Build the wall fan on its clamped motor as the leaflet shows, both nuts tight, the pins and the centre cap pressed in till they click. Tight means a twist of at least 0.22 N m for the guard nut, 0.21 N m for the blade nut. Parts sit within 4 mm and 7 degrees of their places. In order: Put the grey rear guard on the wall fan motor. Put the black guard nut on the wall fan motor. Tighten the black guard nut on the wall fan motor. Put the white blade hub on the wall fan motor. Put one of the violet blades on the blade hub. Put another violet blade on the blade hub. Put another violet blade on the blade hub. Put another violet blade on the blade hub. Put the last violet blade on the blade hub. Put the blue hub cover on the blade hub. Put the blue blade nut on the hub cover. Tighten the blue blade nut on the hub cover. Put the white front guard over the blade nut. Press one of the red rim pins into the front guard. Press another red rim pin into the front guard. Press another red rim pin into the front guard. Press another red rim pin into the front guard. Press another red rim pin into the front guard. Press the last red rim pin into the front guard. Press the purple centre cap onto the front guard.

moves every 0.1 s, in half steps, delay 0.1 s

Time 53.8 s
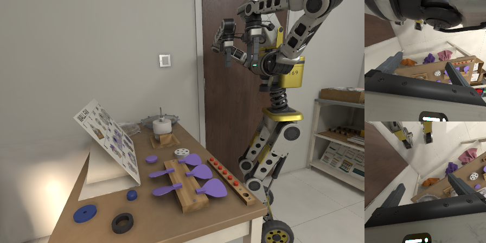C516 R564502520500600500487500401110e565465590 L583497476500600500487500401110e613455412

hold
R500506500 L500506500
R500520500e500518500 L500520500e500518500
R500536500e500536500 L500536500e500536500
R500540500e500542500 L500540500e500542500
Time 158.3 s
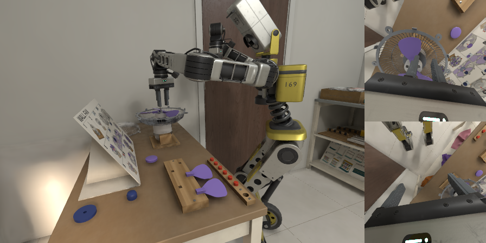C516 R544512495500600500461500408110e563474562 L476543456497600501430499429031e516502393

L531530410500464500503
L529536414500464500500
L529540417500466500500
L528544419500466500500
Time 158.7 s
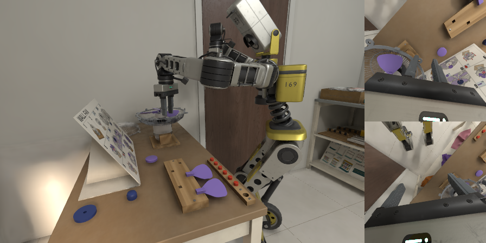C516 R544512495500600500461500408110e563474562 L482550437497600501453499412034e529507378

L528546419500464500500
L528546419500464500500
L528544419501464501500
L528544419501466501500
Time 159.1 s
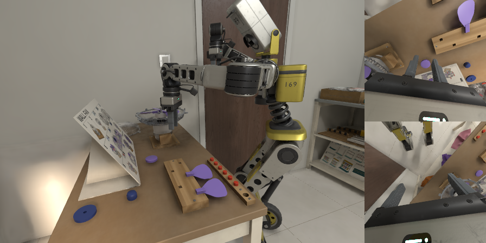C516 R544512495500600500461500408110e563474562 L488560418496600500479499402034e544511367

L529546420500466500500
L528546419500464500500e569512477
L528544419500464500500e568514482
L528544419500464500500e565508484
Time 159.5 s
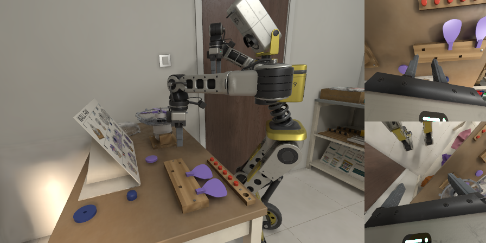C516 R544512495500600500461500408110e563475562 L495570400496600500506500400034e560514361

L527544423499466501500e558504489
L520542442499474501500
L512536464500484500500
L505522483
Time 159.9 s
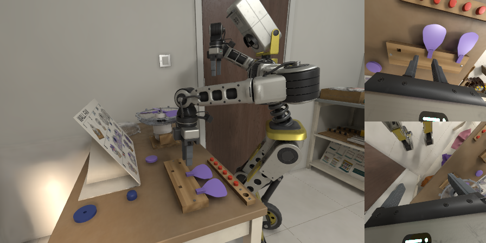C516 R544512495500600500461500408110e563474562 L499579386495600498527500404034e568514359

L503506494
hold
hold
L499516501
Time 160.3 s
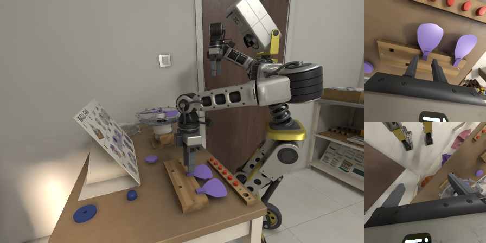C516 R544512495500600500461500408110e563474562 L500581384495600498530500404034e569514359

L499532501
L499532501
L500522500
L500512500
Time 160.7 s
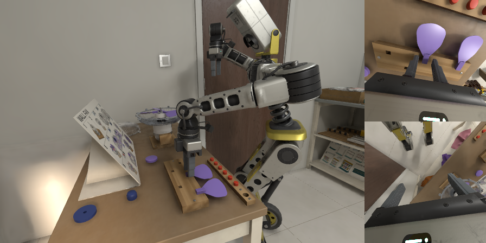C516 R544512495500600500461500408110e563474562 L500586384495600498530500404034e567514359

hold
hold
L500498500500500500466
hold
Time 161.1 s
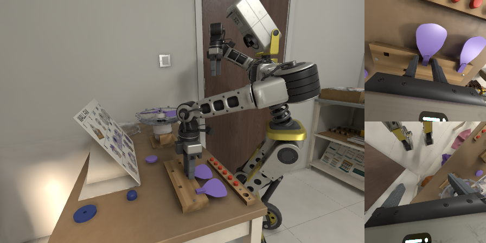C516 R544512495500600500461500408110e563474562 L500588384495600498530500404034e567514359

L500500500
hold
hold
hold
L500474500500502500500
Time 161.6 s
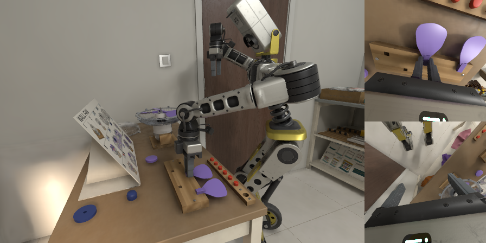C516 R544512495500600500461500408110e563474562 L500588384495600498530500404013e567514359

L500448503500508500500
L496440510500520500500
L492446520500530500500e493504502
L484454537499536499500e477508503
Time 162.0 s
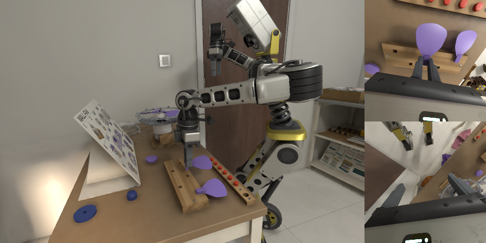C516 R544512495500600500461500408110e563474562 L499577386495600499519500402013e569513359

L478462551499536499500
L477466556499536499500
L479468554500536500500
L479466554500536500500
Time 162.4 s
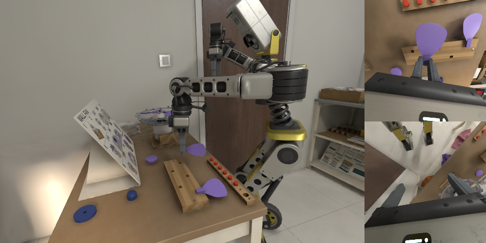C516 R544512495500600500461500408110e563474562 L495569397495600499491499400013e561514361

L479466557500536500500
L479466557499536499500
L479468554499536499500
L477466556500536500500
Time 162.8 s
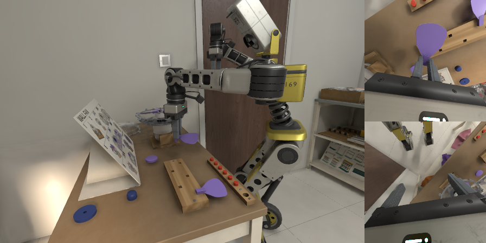C516 R544512495500600500461500408110e563474562 L490561409496600500463498407013e551512364

L479466554501536499500
L479466554500536500500
L479466554499536499500
L477466556499536499500
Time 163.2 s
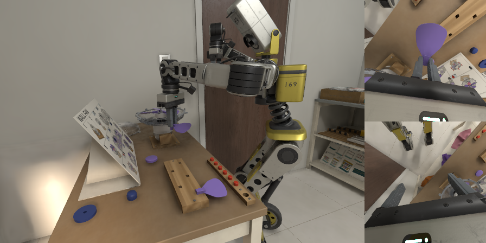C516 R544512495500600500461500408110e563474562 L486554421496600501439498421013e539510370

L477468556500536500500
L479468554500536500500
L479468554500536500500
L479470557500536500500e460478542
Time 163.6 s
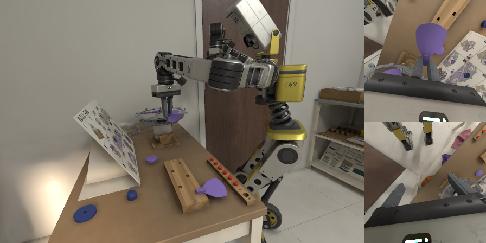C516 R544512495500600500461500408110e563474562 L480545435497600501417499444013e526506380

L477472558500536500500e459474549
L477476558499536501500
L476482560500536500500
L476486560499536499500
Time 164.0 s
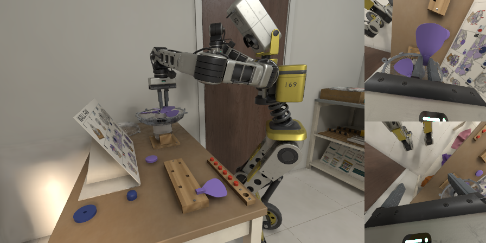C516 R544512495500600500461500408110e563474562 L475540449498600501405499469013e518501391

L474488561499536499500
L476488563500536500500
L476490563500536500500
L474492561499534501500
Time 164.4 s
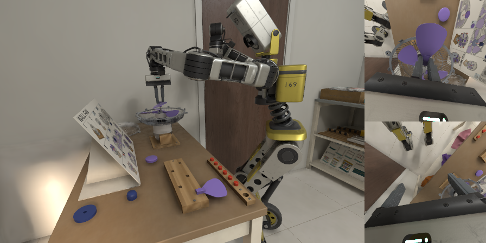C516 R544512495500600500461500408110e563474562 L470537463500600501400500497013e511499405

L477500558499534501500
L484518543500536500500
L491538524500534500500
L495548509500524500500
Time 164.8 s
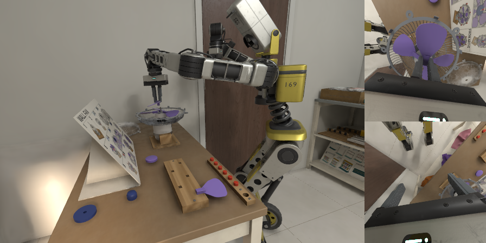C516 R544512495500600500461500408110e563474562 L466540472500600500402500521013e508499414

L500548503500514500500e498514496
L500530500500508500500
L500510500
hold
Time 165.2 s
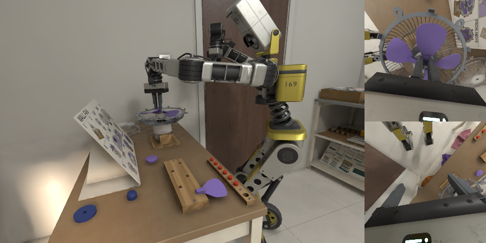C516 R544512495500600500461500408110e563474562 L466548473500600500405500531013e507502414

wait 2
L500504500503498500500
L499508499503496500500
L499514499
L500518500
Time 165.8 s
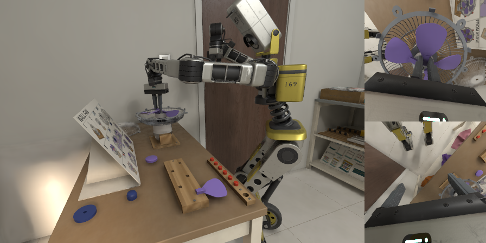C516 R544512495500600500461500408110e563474562 L466549473500600501404500529013e507503413

L501520499
L500520500
L500512500
hold
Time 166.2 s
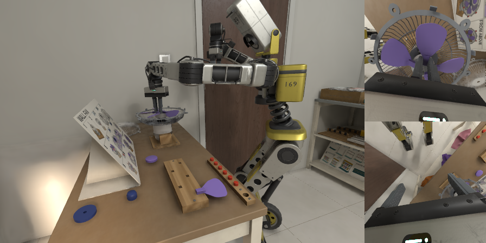C516 R544512495500600500461500408110e563474562 L466553472500600501404500529013e507505413

hold
hold
L500500500500500500515
hold
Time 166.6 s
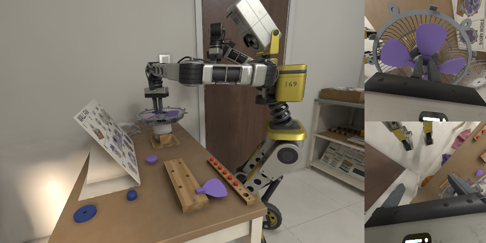C516 R544512495500600500461500408110e563474562 L466553472500600501404500529013e507505413

hold
hold
hold
hold
L500474500
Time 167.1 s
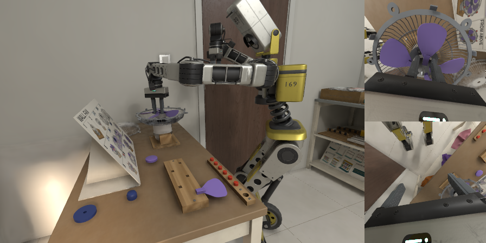C516 R544512495500600500461500408110e563474562 L466553472500600501404499529028e507505413

L501448499500496500500
L503440494500486500500
L505446483500474500500
L515472459500466500500
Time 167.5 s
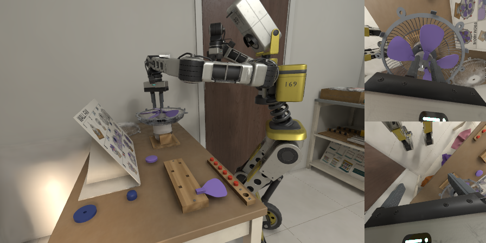C516 R544512495500600500461500408110e563474562 L466543471500600501402499522028e508501412

L524498440500464500500e524498437
L527510432500464500500
L527514429500464500503
L527516432501464499500
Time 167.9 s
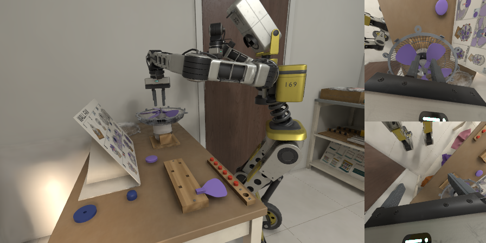C516 R544512495500600500461500408110e563474562 L471542460499600501400499497028e512501401

L525516433501464499500
L525518433500464500500
L525522430500464500503
L525524430500464500500
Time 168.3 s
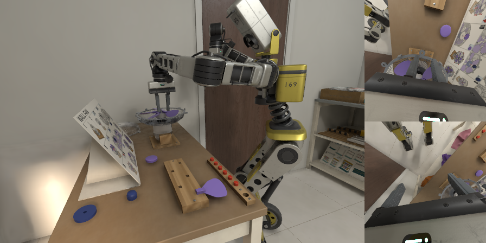C516 R544512495500600500461500408110e563474562 L476545445498600502405499470031e520504387

L525526433500464500500
L527526434500464500500
L525528433500464500500
L525528433500464500500
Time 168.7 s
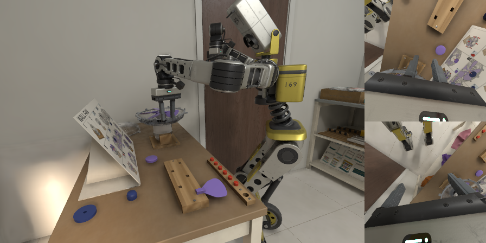C516 R544512495500600500461500408110e563474562 L482551429497600502417499444034e531508376

L524526434500464500500
L524526434500464500500
L525528433501464501500
L527528434501464501500
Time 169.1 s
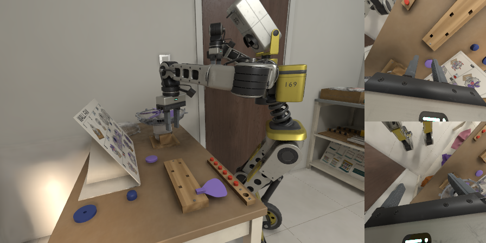C516 R544512495500600500461500408110e563474562 L487557415497600501436499423034e544511367

L525526433500464500500
L525526433500464500500
L524528434500464500500e555512486
L525528433500464500500e552512489
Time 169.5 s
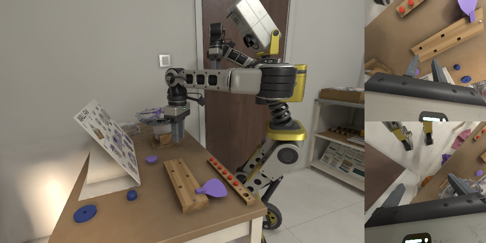C516 R544512495500600500461500408110e563474562 L494564398496600501463499407034e560513361

L525526433500464500500e551508490
L527526434500464500500e552506492
L525528433501464501500
L524528434501464501500
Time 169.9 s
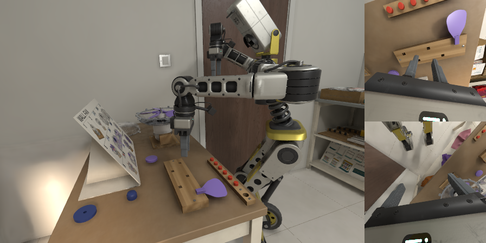C516 R544512495500600500461500408110e563474562 L499569385496600500487499401034e569514359

L525528433500464500500
L525526433500464500500
L525526436500466500500
L520530450500474500500
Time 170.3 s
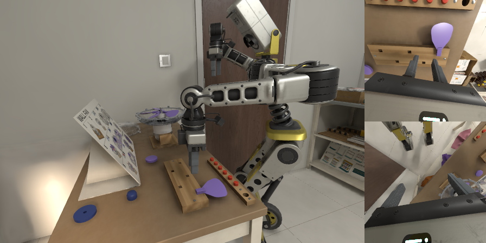C516 R544512495500600500461500408110e563474562 L505576368495600499518500402034e580515359

L513530466500482500500
L505520483500490500500
L501506496e503506500
Le503506500
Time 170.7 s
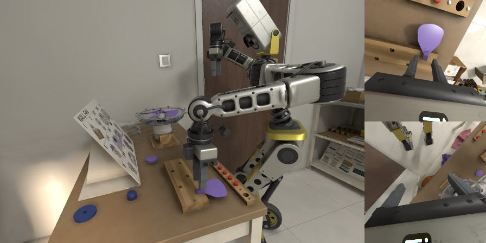C516 R544512495500600500461500408110e563474562 L507581362495600499530501405034e581515359

hold
hold
hold
hold
L497500500
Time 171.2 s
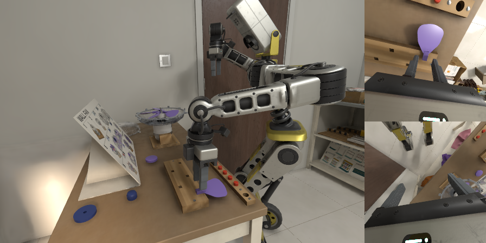C516 R544512495500600500461500408110e563475562 L507581362495600499530501405034e581515359

hold
L499500501
hold
hold
L501516499499500501500
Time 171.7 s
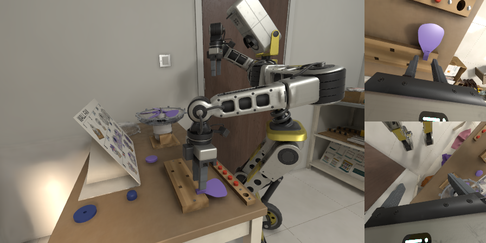C516 R544512495500600500461500408110e563475562 L507581362495600499530500404034e581515359

L501532499
L501532499
L500522500
L500510500
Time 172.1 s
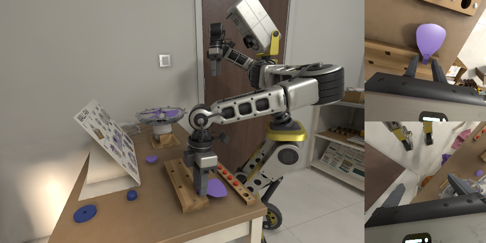C516 R544512495500600500461500408110e563475562 L507587362495600498530500404034e580515359

L500504500
hold
L500500500499500499466
hold
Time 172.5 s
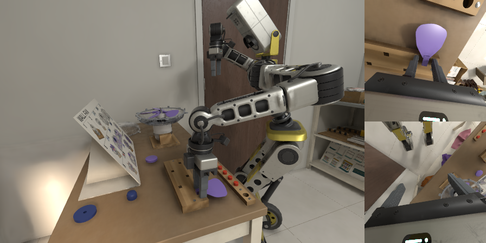C516 R544512495500600500461500408110e563475562 L507588362495600498530500405018e580515359

L499500501500500500500
L503500500
hold
hold
L503474500
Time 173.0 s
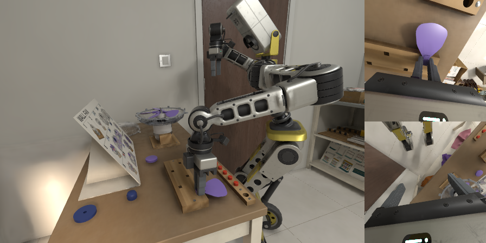C516 R544512495500600500461500408110e563475562 L507588362495600498530500405013e580515359

L500446506500498500500e510504501
L494434527500496500500
L484436554500494500500
L476446577500494497500
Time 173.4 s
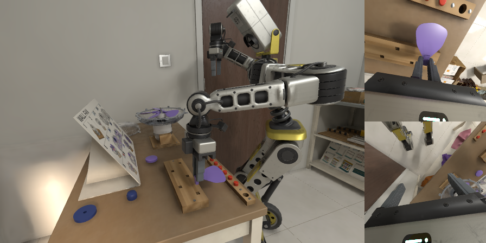C516 R544512495500600500461500408110e563474562 L506576366494600498532500405013e581515359

L472456590501492499500
L474460594501492499500
L474460594501494499500
L472460593501494499500
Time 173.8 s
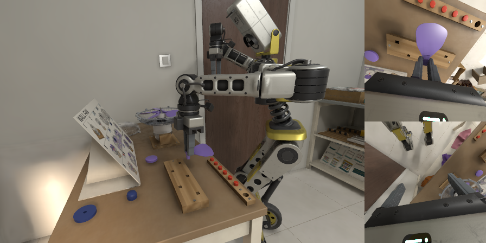C516 R544512495500600500461500408110e563474562 L500566386496600498537499407013e571514359

L472462593501494499500
L474462594501492499500
L474460594501492499500
L474460594503494500500
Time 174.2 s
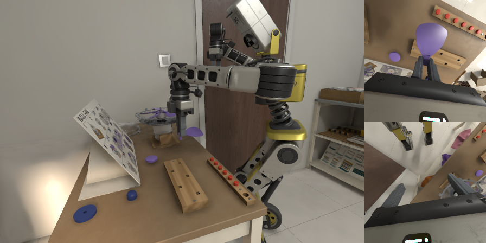C516 R544512495500600500461500408110e563474562 L495557406497600498542500409013e555512362

L472462593501494501500
L472460593500492500500
L471460594501492499500e422476555
L472462595501494499500
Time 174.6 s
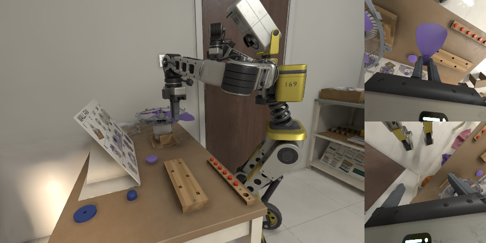C516 R544512495500600500461500408110e563474562 L489548427497600498547500412013e537509371

L472462593500494500500
L474468594501494499500
L472472595503492500500
L472478598501492501500
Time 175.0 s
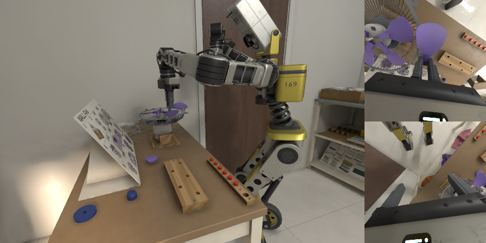C516 R544512495500600500461500408110e563474562 L483541449499600499552500414013e521503387

L471482600500494500500
L471488600501494499500e460478591
L472494598503494500500
L474514585501492501500
